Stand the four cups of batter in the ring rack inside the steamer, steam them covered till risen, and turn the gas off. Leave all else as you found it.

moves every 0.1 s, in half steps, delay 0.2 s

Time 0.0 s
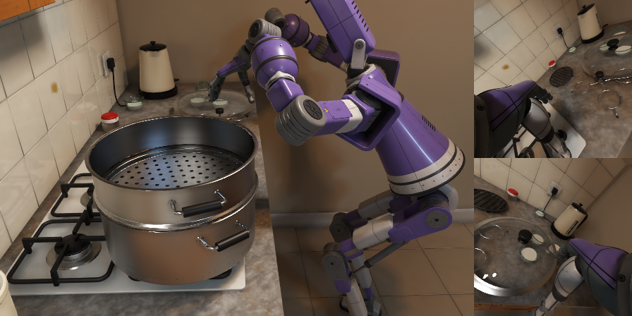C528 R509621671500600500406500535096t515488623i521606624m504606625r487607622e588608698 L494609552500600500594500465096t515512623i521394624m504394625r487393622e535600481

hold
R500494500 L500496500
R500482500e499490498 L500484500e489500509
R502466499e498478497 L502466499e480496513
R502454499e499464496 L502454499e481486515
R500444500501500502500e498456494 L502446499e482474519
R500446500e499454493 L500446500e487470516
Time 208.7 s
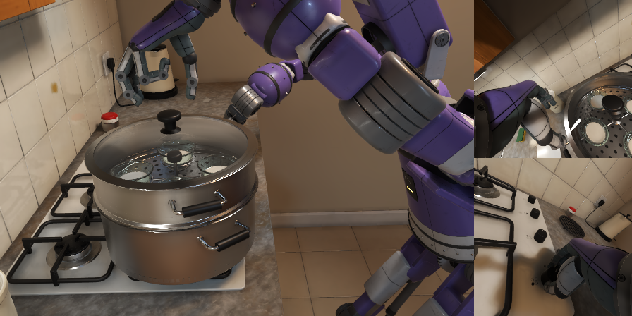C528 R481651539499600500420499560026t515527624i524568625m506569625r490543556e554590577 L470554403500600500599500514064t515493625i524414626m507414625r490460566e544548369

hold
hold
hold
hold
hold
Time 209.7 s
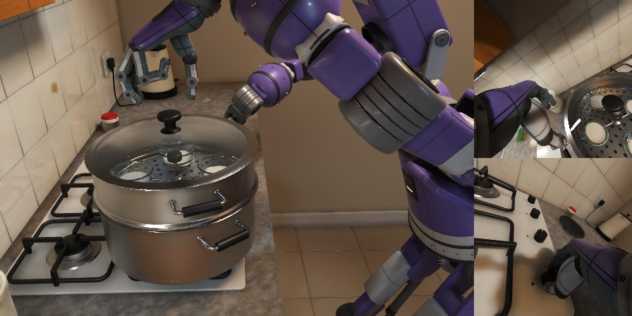C528 R481651539499600500420499560026t515527624i524568625m506569625r490543556e554590577 L470554403500600500599500514064t515493625i524414626m507414625r490460566e544548369

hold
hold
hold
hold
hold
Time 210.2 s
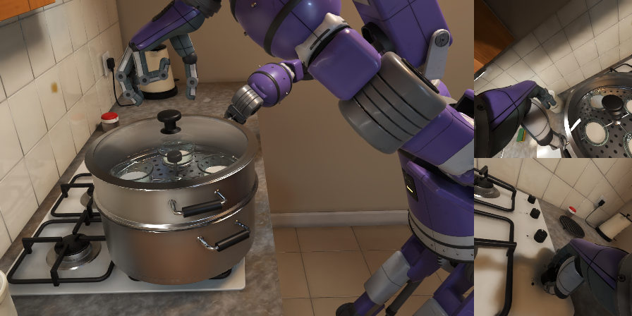C528 R481651539499600500420499560026t515527624i524568625m506569625r490543556e554590577 L470554403500600500599500514064t515493625i524414626m507414625r490460566e544548369

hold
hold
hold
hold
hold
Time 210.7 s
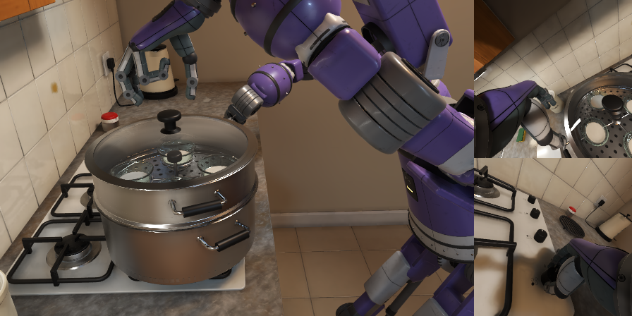C528 R481651539499600500420499560026t515527624i524568625m506569625r490543556e554590577 L470554403500600500599500514064t515493625i524414626m507414625r490460566e544548369

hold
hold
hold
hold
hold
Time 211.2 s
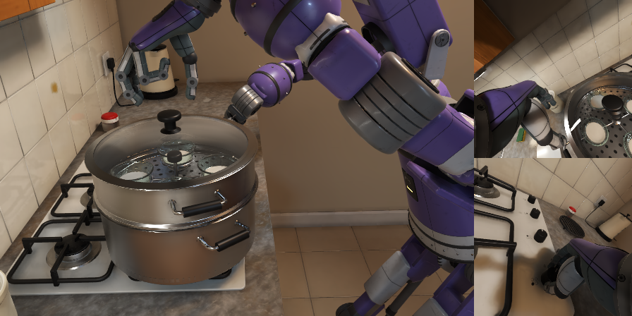C528 R481651539499600500420499560026t515527624i524568625m506569625r490543556e554590577 L470554403500600500599500514064t515493625i524414626m507414625r490460566e544548369

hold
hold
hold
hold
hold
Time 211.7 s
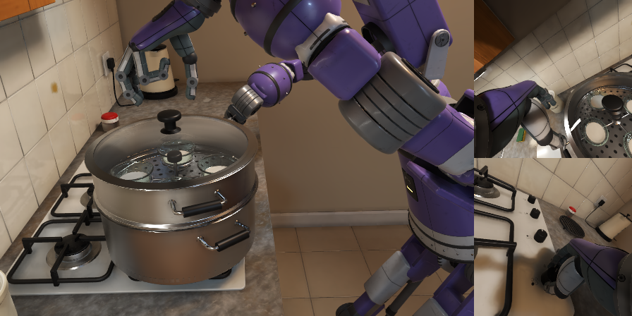C528 R481651539499600500420499560026t515527624i524568625m506569625r490543556e554590577 L470554403500600500599500514064t515493625i524414626m507414625r490460566e544548369

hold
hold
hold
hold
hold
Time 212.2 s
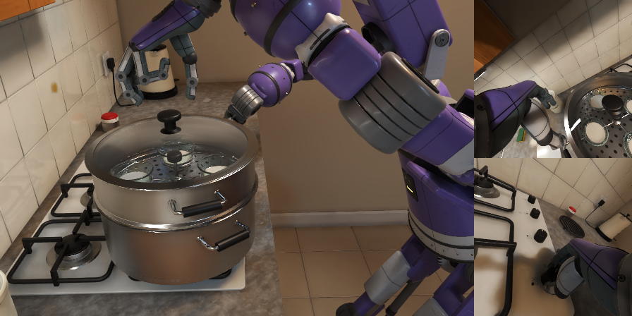C528 R481651539499600500420499560026t515527624i524568625m506569625r490543556e554590577 L470554403500600500599500514064t515493625i524414626m507414625r490460566e544548369

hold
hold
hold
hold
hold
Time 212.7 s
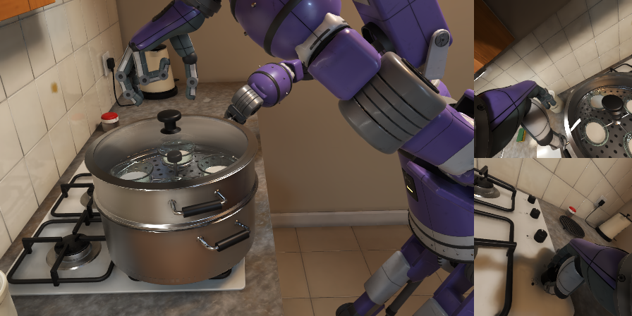C528 R481651539499600500420499560026t515527624i524568625m506569625r490543556e554590577 L470554403500600500599500514064t515493625i524414626m507414625r490460566e544548369

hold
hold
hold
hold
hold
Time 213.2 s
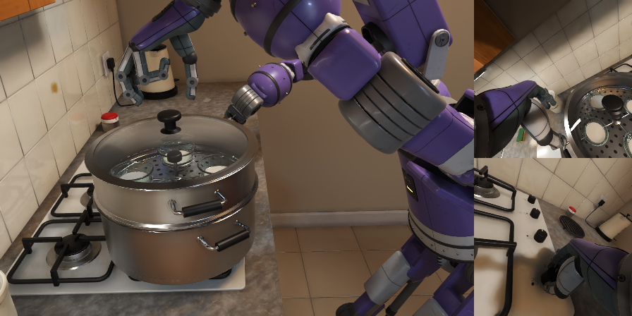C528 R481651539499600500420499560026t515527624i524568625m506569625r490543556e554590577 L470554403500600500599500514064t515493625i524414626m507414625r490460566e544548369

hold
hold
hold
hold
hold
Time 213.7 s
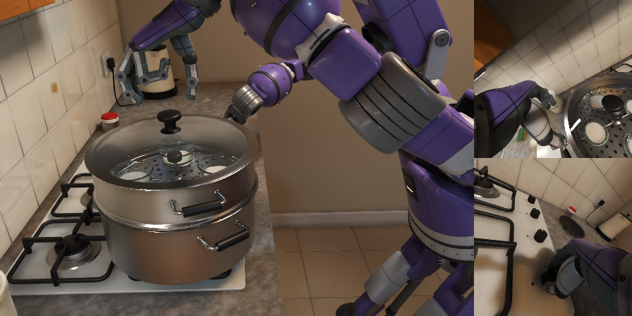C528 R481651539499600500420499560026t515527624i524568625m506569625r490543556e554590577 L470554403500600500599500514064t515493625i524414626m507414625r490460566e544548369

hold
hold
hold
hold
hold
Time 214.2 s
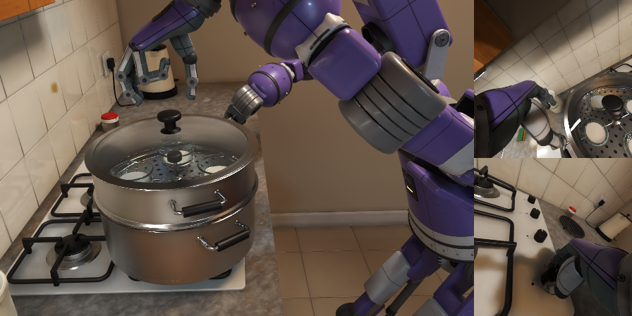C528 R481651539499600500420499560026t515527624i524568625m506569625r490543556e554590577 L470554403500600500599500514064t515493625i524414626m507414625r490460566e544548369

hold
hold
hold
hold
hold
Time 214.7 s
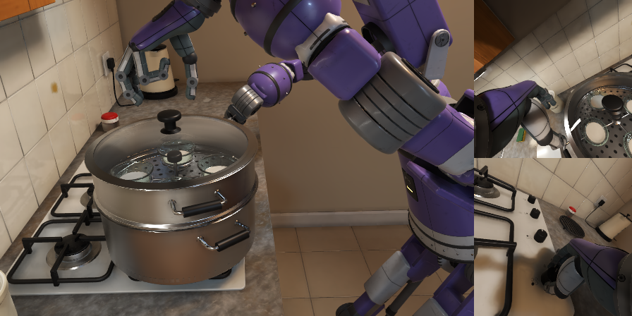C528 R481651539499600500420499560026t515527624i524568625m506569625r490543556e554590577 L470554403500600500599500514064t515493625i524414626m507414625r490460566e544548369

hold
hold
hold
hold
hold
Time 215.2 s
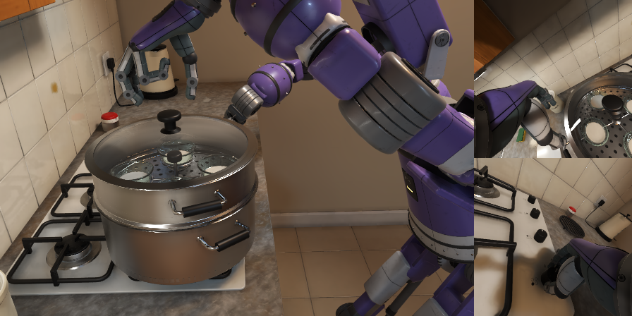C528 R481651539499600500420499560026t515527624i524568625m506569625r490543556e554590577 L470554403500600500599500514064t515493625i524414626m507414625r490460566e544548369

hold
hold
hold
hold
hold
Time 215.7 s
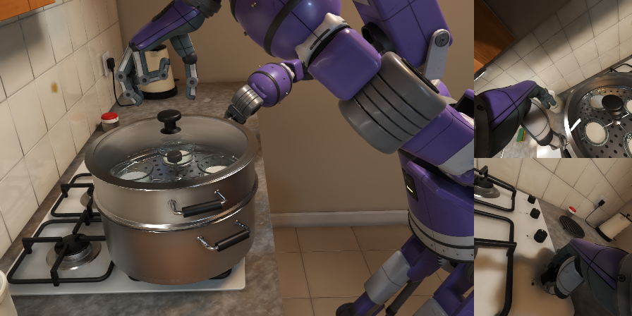C528 R481651539499600500420499560026t515527624i524568625m506569625r490543556e554590577 L470554403500600500599500514064t515493625i524414626m507414625r490460566e544548369

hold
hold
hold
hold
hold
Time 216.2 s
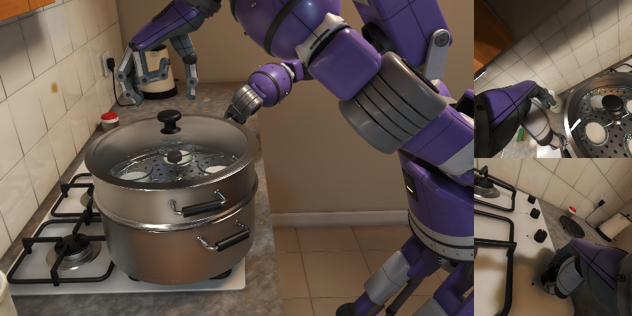C528 R481651539499600500420499560026t515527624i524568625m506569625r490543556e554590577 L470554403500600500599500514064t515493625i524414626m507414625r490460566e544548369

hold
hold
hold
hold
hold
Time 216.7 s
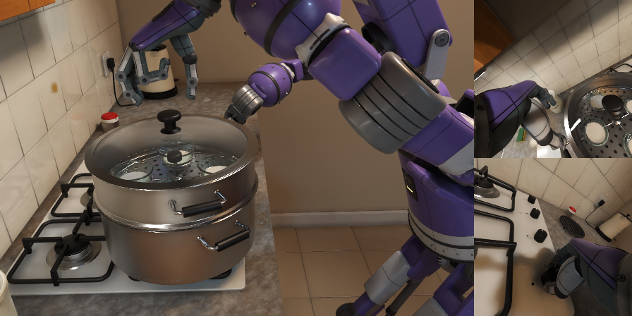C528 R481651539499600500420499560026t515527624i524568625m506569625r490543556e554590577 L470554403500600500599500514064t515493625i524414626m507414625r490460566e544548369

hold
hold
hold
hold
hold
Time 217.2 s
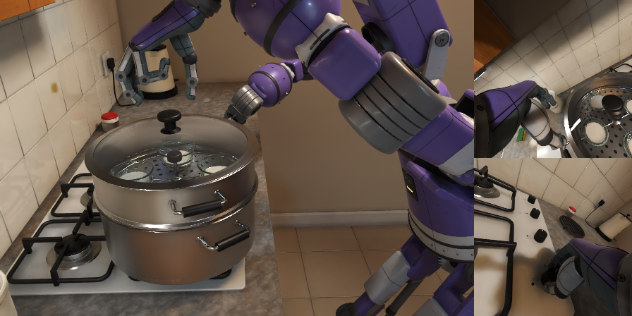C528 R481651539499600500420499560026t515527624i524568625m506569625r490543556e554590577 L470554403500600500599500514064t515493625i524414626m507414625r490460566e544548369

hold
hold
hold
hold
Rt502526491i498484495m500489496
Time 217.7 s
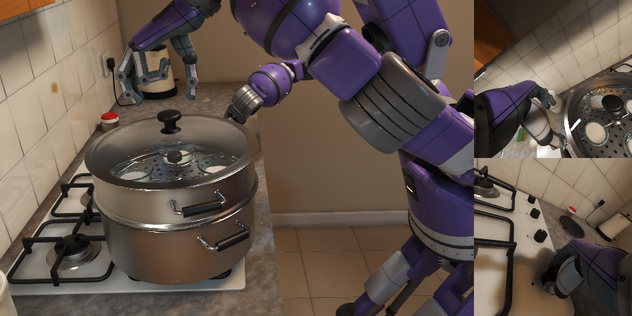C528 R481651539499600500420499560026t515527624i524568625m506569625r490543556e554590577 L470554403500600500599500514064t515493625i524414626m507414625r490460566e544548369

hold
hold
hold
hold
hold
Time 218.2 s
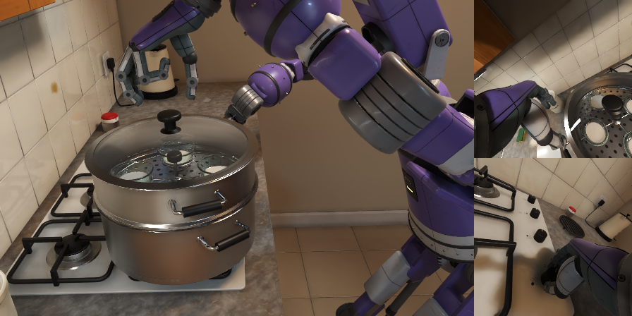C528 R481651539499600500420499560026t516527624i525568625m507569625r490543556e554590577 L470554403500600500599500514064t515493625i524414626m507414625r490460566e544548369

hold
hold
hold
hold
hold
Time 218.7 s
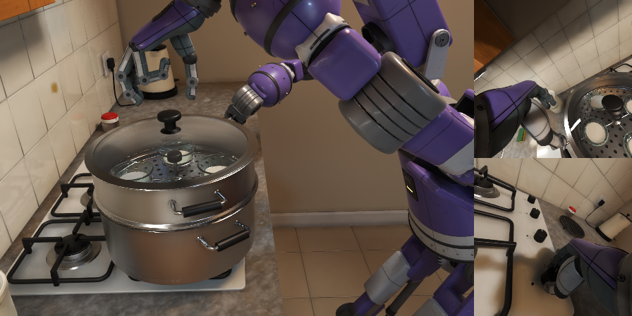C528 R481651539499600500420499560026t516527624i525568625m507569625r490543556e554590577 L470554403500600500599500514064t515493625i524414626m507414625r490460566e544548369

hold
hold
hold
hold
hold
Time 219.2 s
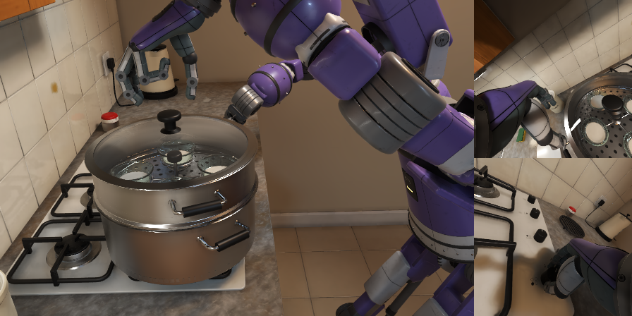C528 R481651539499600500420499560026t516527624i525568625m507569625r490543556e554590577 L470554403500600500599500514064t515493625i524414626m507414625r490460566e544548369

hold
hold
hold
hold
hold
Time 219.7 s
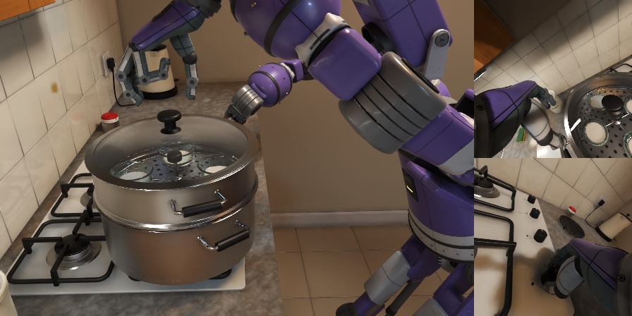C528 R481651539499600500420499560026t516527624i525568625m507569625r490543556e554590577 L470554403500600500599500514064t515493625i524414626m507414625r490460566e544548369

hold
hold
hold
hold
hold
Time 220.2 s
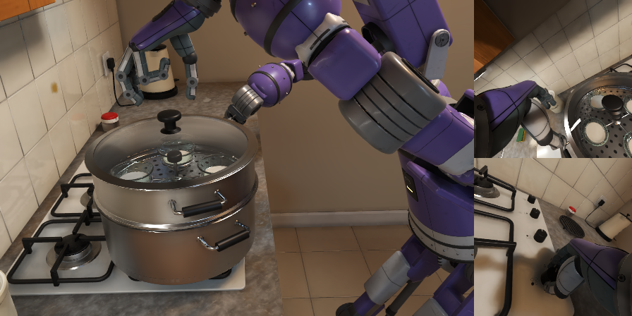C528 R481651539499600500420499560026t516527624i525568625m507569625r490543556e554590577 L470554403500600500599500514064t515493625i524414626m507414625r490460566e544548369

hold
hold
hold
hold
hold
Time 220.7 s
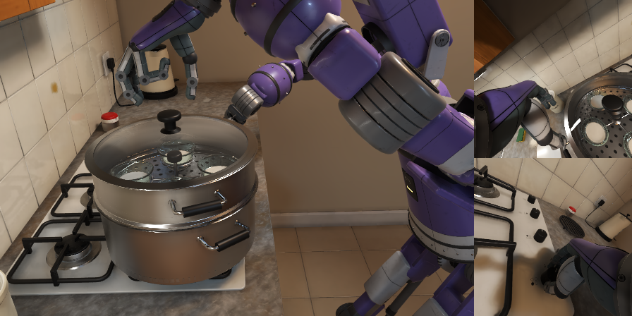C528 R481651539499600500420499560026t516527624i525568625m507569625r490543556e554590577 L470554403500600500599500514064t515493625i524414626m507414625r490460566e544548369

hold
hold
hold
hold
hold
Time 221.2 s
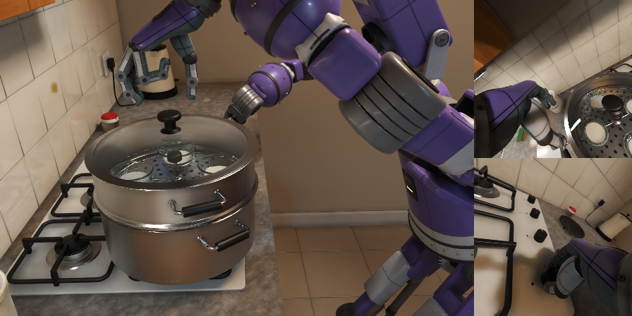C528 R481651539499600500420499560026t516527624i525568625m507569625r490543556e554590577 L470554403500600500599500514064t515493625i524414626m507414625r490460566e544548369

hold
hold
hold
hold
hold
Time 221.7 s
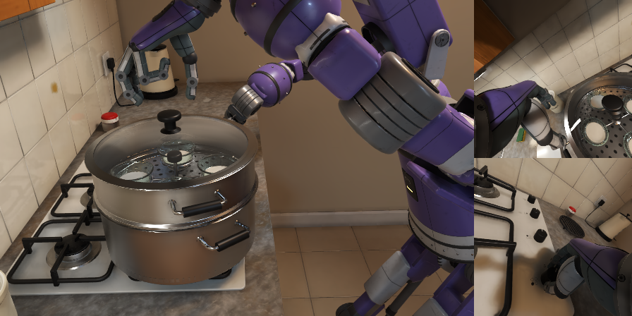C528 R481651539499600500420499560026t516527624i525568625m507569625r490543556e554590577 L470554403500600500599500514064t515493625i524414626m507414625r490460566e544548369

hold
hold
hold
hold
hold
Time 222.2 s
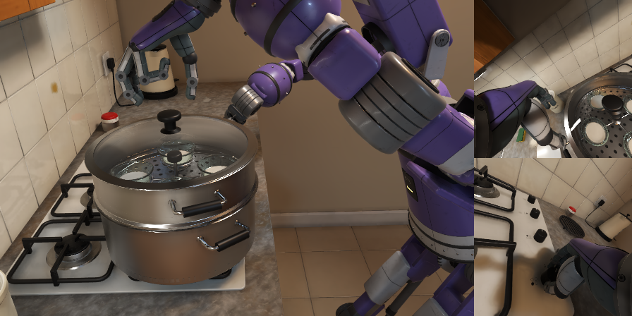C528 R481651539499600500420499560026t516527624i525568625m507569625r490543556e554590577 L470554403500600500599500514064t515493625i524414626m507414625r490460566e544548369

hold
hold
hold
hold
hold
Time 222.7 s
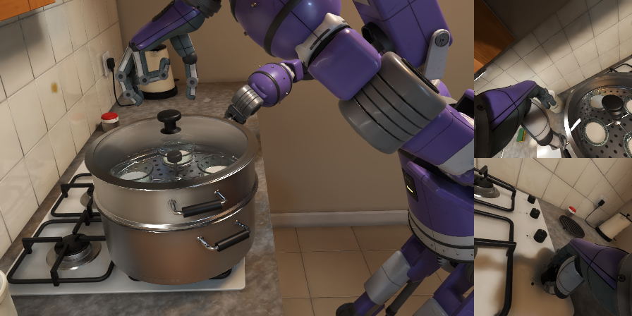C528 R481651539499600500420499560026t516527624i525568625m507569625r490543556e554590577 L470554403500600500599500514064t515493625i524414626m507414625r490460566e544548369

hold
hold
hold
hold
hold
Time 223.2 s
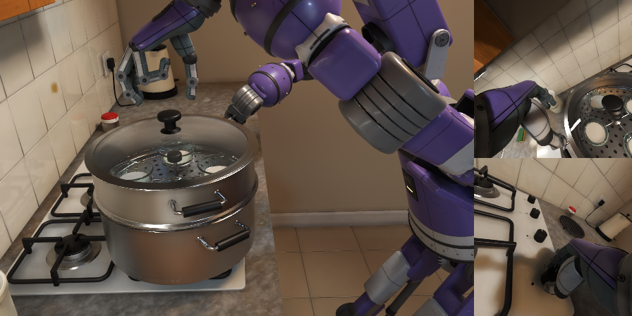C528 R481651539499600500420499560026t516527624i525568625m507569625r490543556e554590577 L470554403500600500599500514064t515493625i524414626m507414625r490460566e544548369

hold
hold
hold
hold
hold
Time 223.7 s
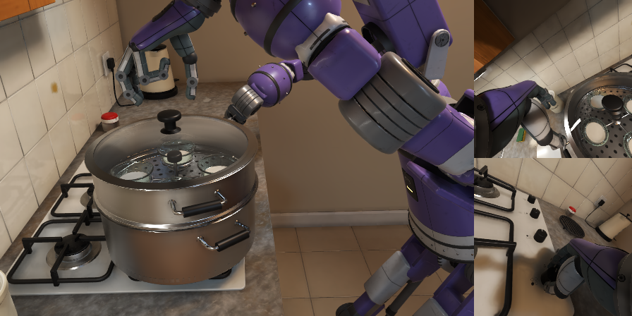C528 R481651539499600500420499560026t516527624i525568625m507569625r490543556e554590577 L470554403500600500599500514064t515493625i524414626m507414625r490460566e544548369

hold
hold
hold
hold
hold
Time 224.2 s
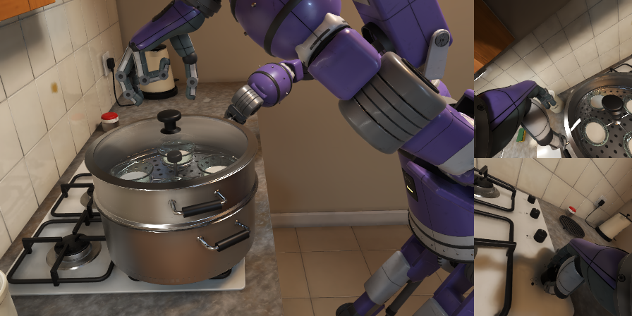C528 R481651539499600500420499560026t516527624i525568625m507569625r490543556e554590577 L470554403500600500599500514064t515493625i524414626m507414625r490460566e544548369

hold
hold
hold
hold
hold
